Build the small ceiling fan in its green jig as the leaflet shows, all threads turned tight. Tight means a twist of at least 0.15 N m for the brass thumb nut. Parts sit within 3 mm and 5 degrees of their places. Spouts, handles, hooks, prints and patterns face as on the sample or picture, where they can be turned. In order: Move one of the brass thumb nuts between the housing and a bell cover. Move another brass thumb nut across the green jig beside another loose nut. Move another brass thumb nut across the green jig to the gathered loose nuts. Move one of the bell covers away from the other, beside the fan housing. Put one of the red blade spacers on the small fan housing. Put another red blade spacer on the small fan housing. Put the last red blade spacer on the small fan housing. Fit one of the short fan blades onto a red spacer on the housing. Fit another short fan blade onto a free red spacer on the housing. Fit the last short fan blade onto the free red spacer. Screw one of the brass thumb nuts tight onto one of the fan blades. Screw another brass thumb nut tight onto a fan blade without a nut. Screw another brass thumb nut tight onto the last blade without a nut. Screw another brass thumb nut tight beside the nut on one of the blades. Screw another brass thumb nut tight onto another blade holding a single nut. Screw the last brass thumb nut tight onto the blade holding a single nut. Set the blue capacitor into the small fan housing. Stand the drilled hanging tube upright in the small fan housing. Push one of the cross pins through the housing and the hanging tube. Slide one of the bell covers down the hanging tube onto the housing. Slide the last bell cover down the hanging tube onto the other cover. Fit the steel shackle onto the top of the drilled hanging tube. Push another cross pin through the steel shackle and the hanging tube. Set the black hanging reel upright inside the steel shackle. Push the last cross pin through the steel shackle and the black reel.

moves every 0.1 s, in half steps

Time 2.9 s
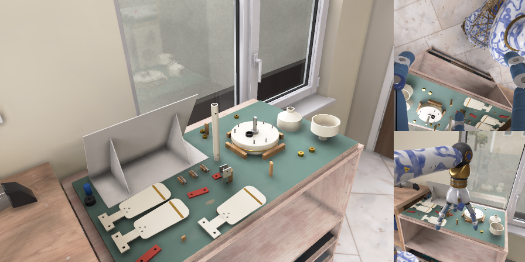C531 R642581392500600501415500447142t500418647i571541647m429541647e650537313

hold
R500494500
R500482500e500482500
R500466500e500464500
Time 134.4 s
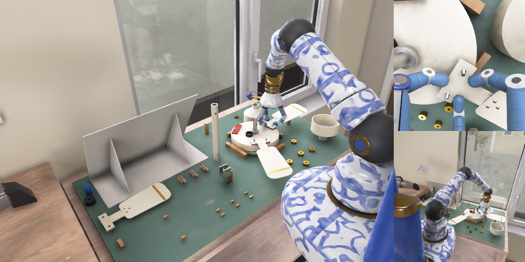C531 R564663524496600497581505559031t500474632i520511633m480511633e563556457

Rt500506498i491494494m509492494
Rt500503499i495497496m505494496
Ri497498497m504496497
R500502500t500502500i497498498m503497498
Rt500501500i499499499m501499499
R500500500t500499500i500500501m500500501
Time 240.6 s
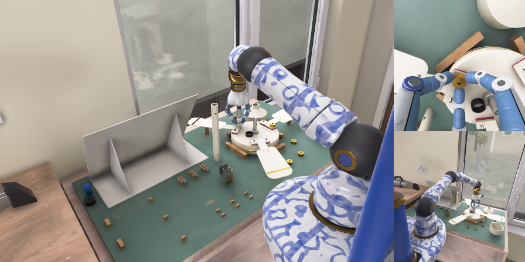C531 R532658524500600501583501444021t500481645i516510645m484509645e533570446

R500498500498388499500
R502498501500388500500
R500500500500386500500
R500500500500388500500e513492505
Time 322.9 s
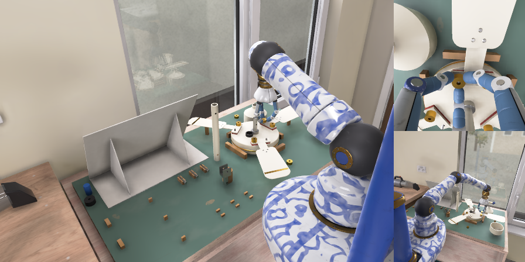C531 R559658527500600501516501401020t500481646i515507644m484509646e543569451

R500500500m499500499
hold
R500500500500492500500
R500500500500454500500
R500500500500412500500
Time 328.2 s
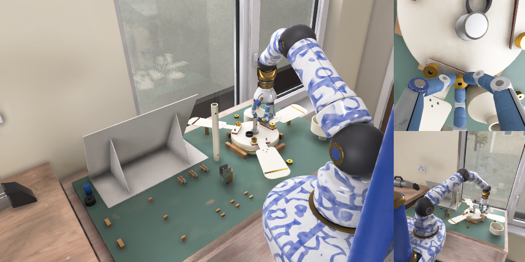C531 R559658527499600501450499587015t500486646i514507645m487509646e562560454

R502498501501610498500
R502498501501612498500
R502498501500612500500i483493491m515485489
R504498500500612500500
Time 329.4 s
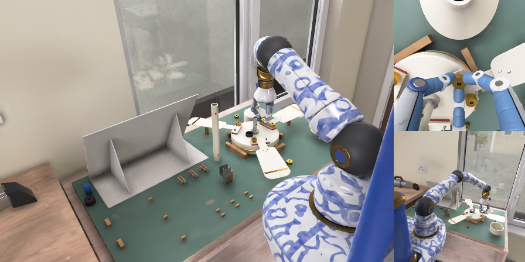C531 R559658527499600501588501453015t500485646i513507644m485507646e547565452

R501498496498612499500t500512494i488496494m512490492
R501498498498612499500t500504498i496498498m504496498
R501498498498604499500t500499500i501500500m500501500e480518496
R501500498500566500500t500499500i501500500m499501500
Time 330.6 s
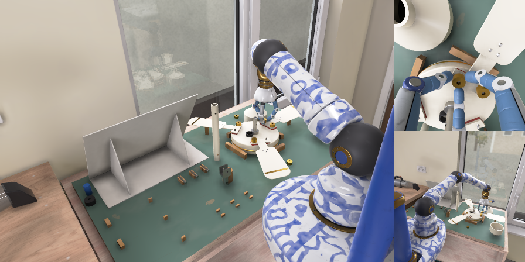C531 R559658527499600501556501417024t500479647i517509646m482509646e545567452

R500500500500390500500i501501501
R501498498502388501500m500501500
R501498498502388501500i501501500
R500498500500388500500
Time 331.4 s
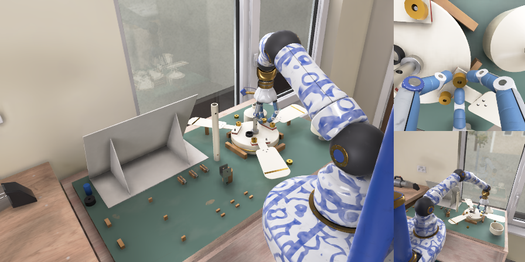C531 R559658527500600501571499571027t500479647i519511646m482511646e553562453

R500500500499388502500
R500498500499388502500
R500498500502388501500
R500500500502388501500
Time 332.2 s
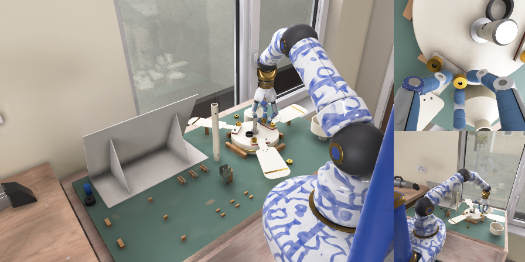C531 R559658527500600501423499564027t500479647i519511646m482511646e565559454

R500500500500388500500
R500500500500388500500
R500500500500388500500
R500498500500388500500
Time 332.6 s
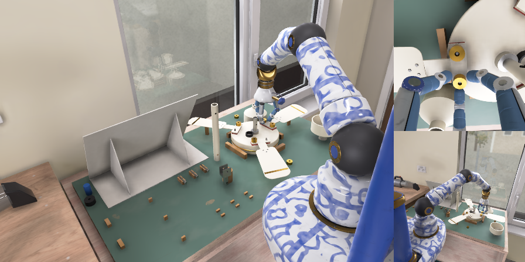C531 R559658527500600501400500498027t500479647i519511646m482511646e570559455

R500500500500388500500
R501500498499386502500
R501500498499388502500
R500500500502388501500t500503500i498499500m502499500e519502501
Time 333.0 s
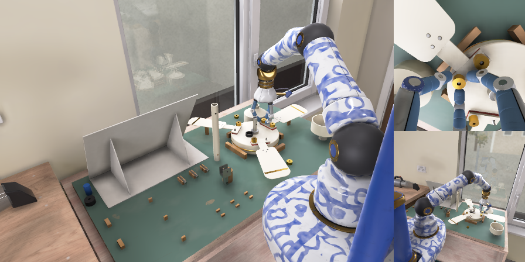C531 R560658527500600500434500425027t500479647i519511646m482511646e576560456

R498500499502386501500t500505500i496498500m504497500
R500500500500396500500t500505500
R500500500500434500500t500505500i496498500m504497500
Rt500501500i499500500m501500500
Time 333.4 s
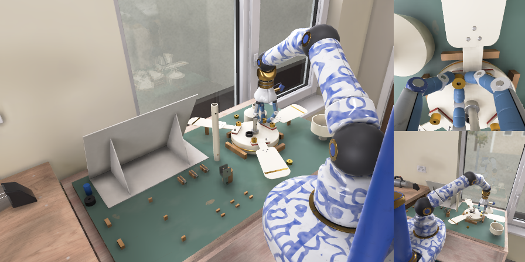C531 R560658527500600500505500400020t500483647i516509646m484509647e579561456

Rt500506496i493496496m509496495
Rt500511494i487492493m515492492
R500500500500508500500t500507496i493496496m509496495
R500498500500544500500t500509496i491494495m512494494
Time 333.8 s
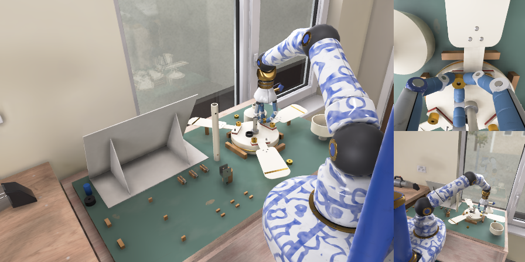C531 R559658527500600501507501400016t500484646i513508645m486508646e579561456

R500498500500584500500t500512495i488493493m514492492
R500498500500602500500t500514494i485492492m516490491
R500498500500606500500t500515493i483491490m517488489
R503498499500608500500t500516491i481490488m519486487
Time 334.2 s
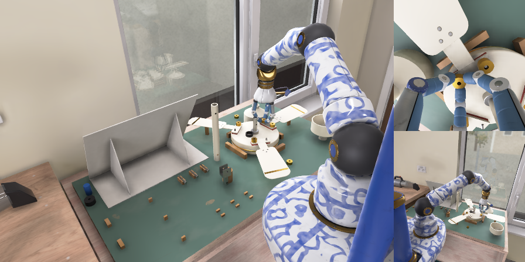C531 R559658527500600501442500419015t500485646i514508645m487509646e575560455

R503498499498606499500t500517491i480489487m519485486
R502498501498608499500
R500498500500606500500
R500498500500608500500
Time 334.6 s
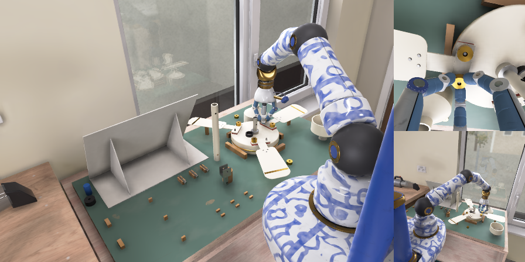C531 R559658527499600501401500484015t500485646i513508645m487509646e570559455

R502498501498608499500
R502498501498608499500
R503498499501606498500
R503498499501608498500
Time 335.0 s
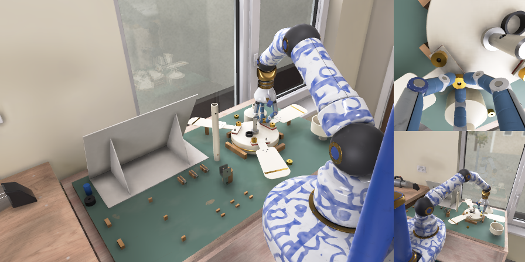C531 R559658527499600501414499551015t500485646i513508645m488509646e565559454

R503498499500608500500m518484486
R503498499500606500500
R503498499498608499500
R503498499498608499500
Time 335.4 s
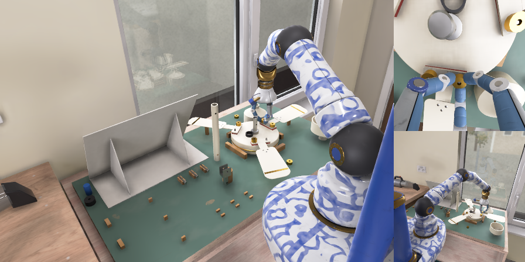C531 R559658527500600501485499599015t500485646i513508645m488509645e560560454

R503498499500608500500
R503498499500606500500e472506495
R503498499500608500500i480490488m517483487
R503498499500608500500
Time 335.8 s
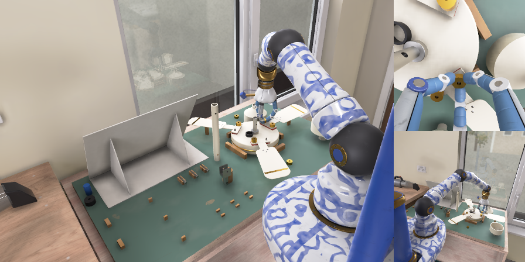C531 R559658527499600501552500585015t500484646i513507645m488509645e554562453

R503498499498604499500
R503498499498586499500
R501496498501566498500
R501498496501558498500
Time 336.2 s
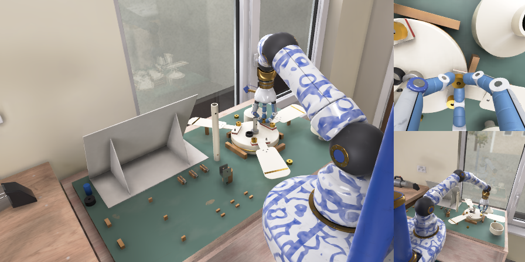C531 R559658527499600501594500533015t500484646i513508645m487507646e551563453

R501498498500556500500
R501496498500554500500
R501498498500554500500
R501498498498556499500t500513493i488493493m512488491
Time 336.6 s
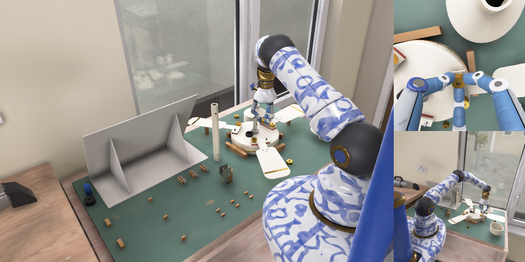C531 R559658527500600501599501487015t500484646i512508645m486507646e549564452

R501496498498556499500t500514492i486492492m514487490
R501498498500556500500t500517491i484491490m516486488
R501498498500556500500t500515492i486492492m515487490
R501496498500554500500t500513494i489494494m512489492
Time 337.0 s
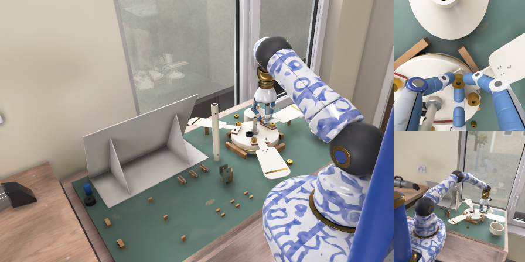C531 R559658527499600501585501448015t500484646i513508645m486507646e547566452

R501496498500554500500t500514493i487493493m513488491
R500498500500556500500i489493494m512488492
R500498500500554500500
R500496500500554500500
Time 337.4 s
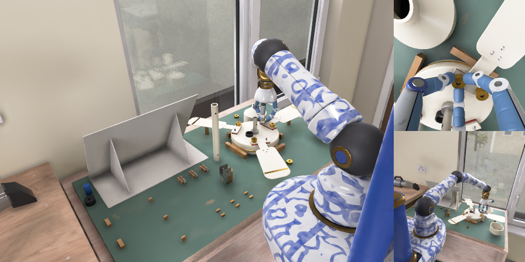C531 R559658527499600501558501418016t500484646i513508645m486507646e545567452

R500498500498554499500e484514496
R500498500498556499500
R500496500501552498500
R500498500500532500500m514489491
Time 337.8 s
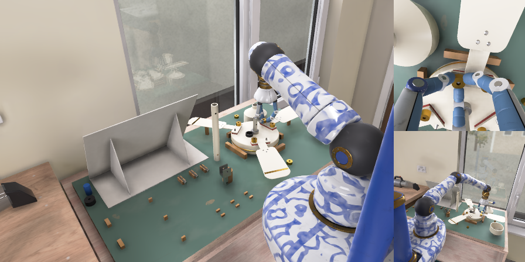C531 R559658527500600501521501402016t500484646i513508645m485507646e542569451

R500498500500512500500
hold
hold
hold
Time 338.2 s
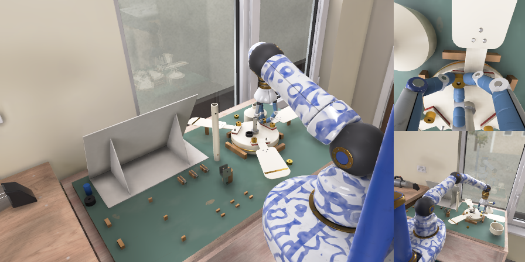C531 R559658527500600501516501401016t500484646i513508646m486508646e542570451

hold
R500496500
hold
hold
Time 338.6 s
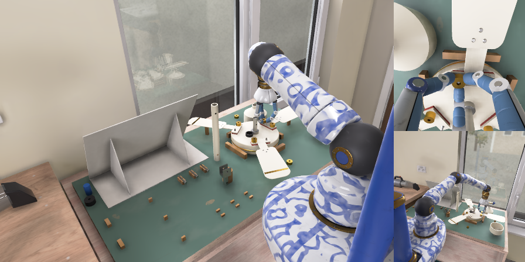C531 R559658527500600500516500401016t500484646i513508646m486508646e542570451

hold
hold
hold
hold
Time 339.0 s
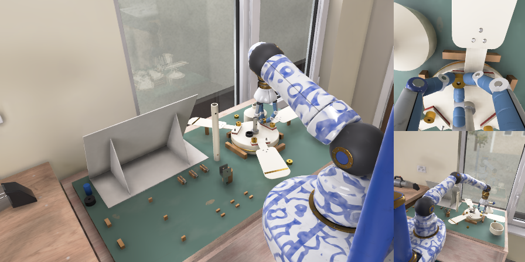C531 R559658527500600500516501401016t500484646i513508646m486508646e542570451

hold
hold
Rt500511495i491493495m512490493
Rt500505498i496497498m505496497
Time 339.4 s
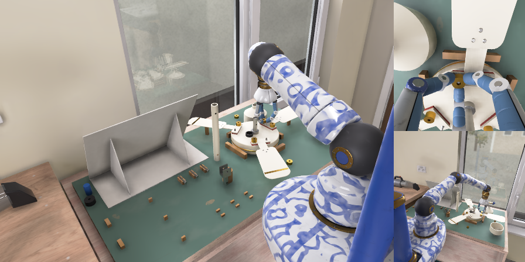C531 R559658527500600500516501401016t500484646i513508646m486508646e542570451

Rt500499500i500501500m499500500
Rt500499500i501501500m499500500
Rt500498500i501501500m499500500
R500498500t500498500i502501500m498501500
hold
Rm498501499
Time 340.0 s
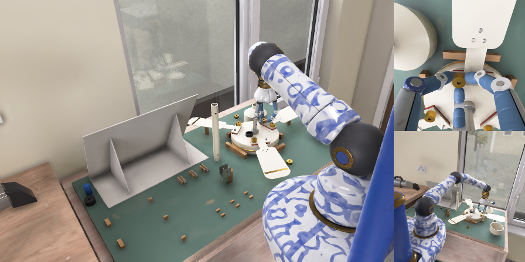C531 R559658527500600501516501401023t500480647i516510646m483510646e542570451

Rt500499500i502501500m499501500
Rt500499500m499501500
R500500500500498500500t500499500i502500500
R500500500500466500500t500499500i502500500
R500498500500424500500
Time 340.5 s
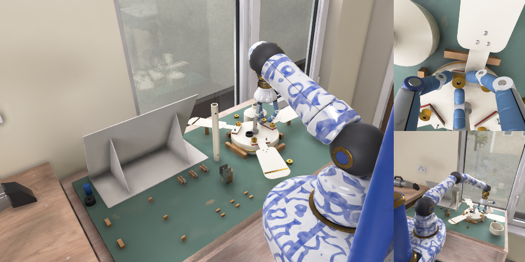C531 R559658527500600501526501403026t500479647i518510646m482510646e543569452

R500498500500402500500
R500498500502398501500
R500500500502396501500
R498498499500396500500
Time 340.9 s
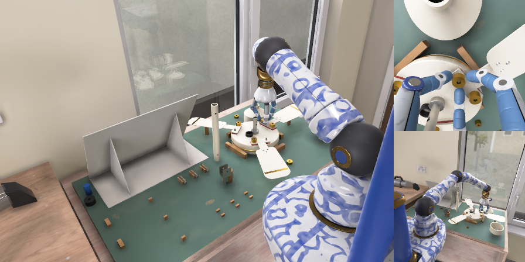C531 R559658527500600501589501455026t500479647i519510646m482510646e546566452

R500498500500396500500
R500500500500396500500t500502500i499500500m501499500
R500500500500396500500t500505500i496498500m504498500
R500498500500400500500t500505500
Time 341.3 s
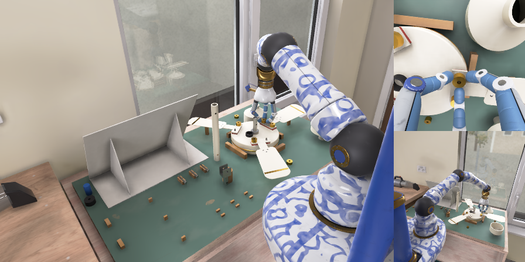C531 R559658527500600501596500529022t500482647i517510646m484509647e550563452

R500498500499432502500t500505500i496498500m504498500
R500498500499472502500t500500499i496498500m504498500
R502500501500494500500t500506497i494497497m507496497
Rt500513493i487492492m515492491
